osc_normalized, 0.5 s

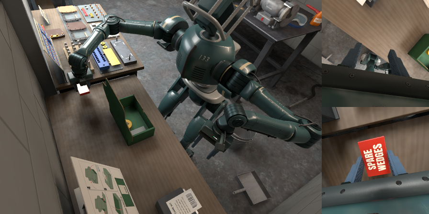R 535 -336 843, -2 -18 -98, -98 18 -1, 51. L 364 329 972, 26 -8 -96, 25 -96 15, 60. Base. Camera 788 443 1647, -49 -42 -77, -75 64 13

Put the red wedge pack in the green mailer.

[-0.284, 0.058, 0.338, 0.002, 0.003, 0.476, 0.16, 0.000, 0.000, 0.000, 0.000, 0.000, 0.000, -0.09, 0.000, 0.000, 0.000]
